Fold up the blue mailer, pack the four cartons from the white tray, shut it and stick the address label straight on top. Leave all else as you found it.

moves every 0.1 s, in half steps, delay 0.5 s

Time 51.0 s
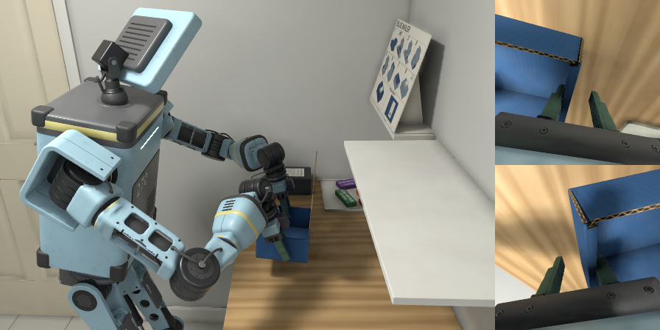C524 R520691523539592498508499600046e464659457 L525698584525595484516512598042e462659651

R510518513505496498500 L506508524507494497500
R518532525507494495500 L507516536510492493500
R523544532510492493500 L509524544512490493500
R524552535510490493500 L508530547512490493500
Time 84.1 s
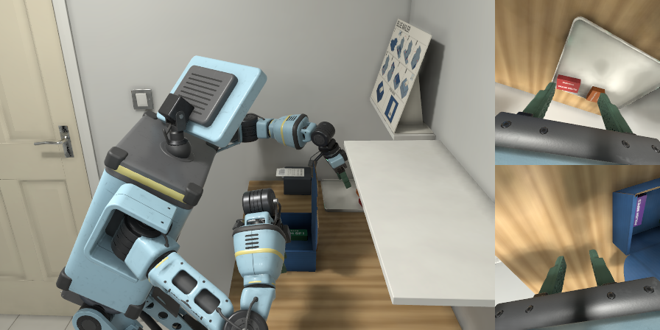C524 R516687503527595516507481598040e492680432 L589694633541591506487500599071e495646662

hold
hold
hold
L510534502
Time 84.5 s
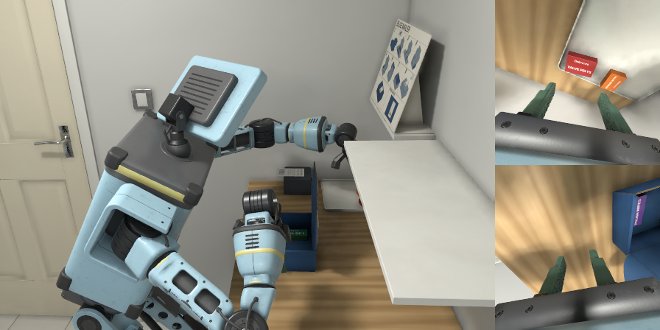C524 R517687503527595516507481598040e492680432 L604694631541591506485500599071e506646650

L517566504500502500500
L517578504
L512568503
L507560501
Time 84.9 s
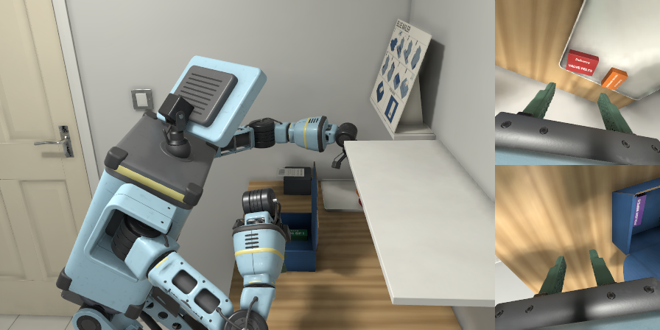C524 R516687503527595516507481598040e492680432 L603694631542591506485500599071e506646650

L502552499
L500532500
hold
hold
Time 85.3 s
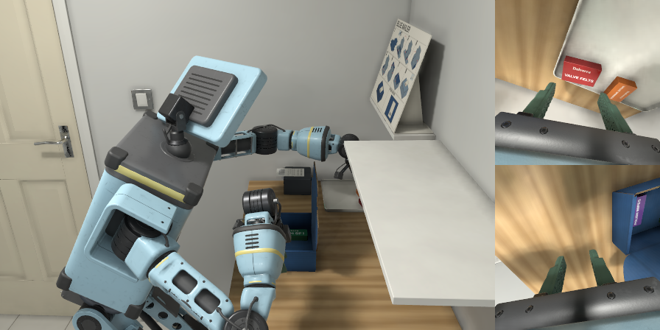C524 R516687503527595516507481598040e492680432 L606709632541591506486500599071e508653646

L500498500502500499497
L500500500
L500500500500500500497
hold
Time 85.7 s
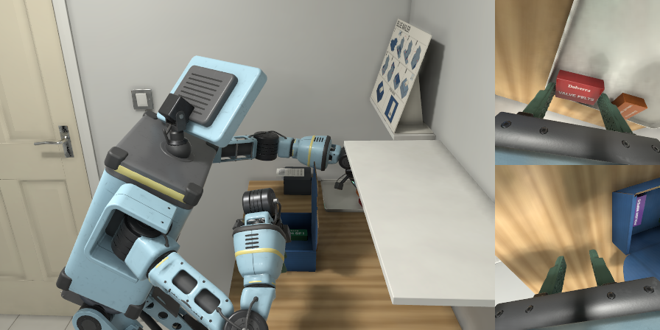C524 R516687503527595516507481598040e492680432 L607716632542591506486500599071e508657645

L500500500500500500497
hold
L500492500
L499456498e499474507
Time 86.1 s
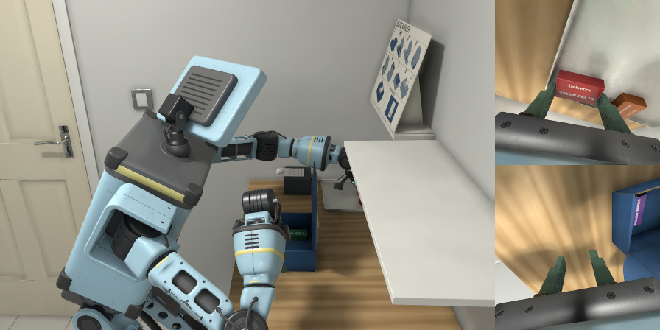C524 R516687503527595516507481598040e492680432 L607716632542591506486500599065e508657645

L496416500500502500500e496458515
L478410501e485460531
L458430499498504501500e471468548
L431456497500506500500
L407476497500506500500
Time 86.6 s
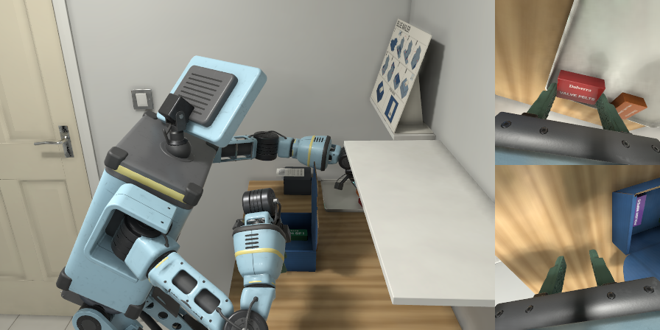C524 R516687503527595516507481598040e492680432 L607714632542591506486500599064e508655645

L395488496500506500500
L393492495501508502500
L390494494501508502500
L391492495499508503500e425492553
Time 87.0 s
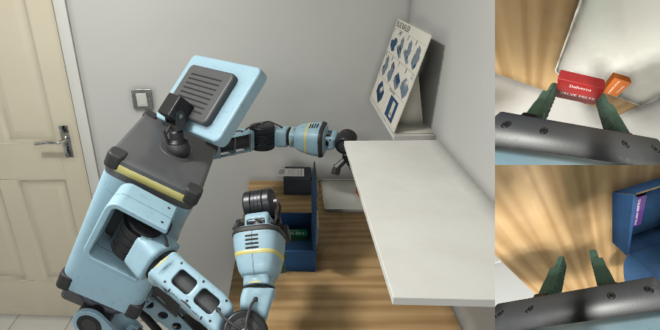C524 R516687503527595516507481598040e492680432 L601698632542591505488500599064e502648655

L391492495498508501500e424490546
L392494493498508501500e423488543
L398498486501508502500
L409494477501508502500
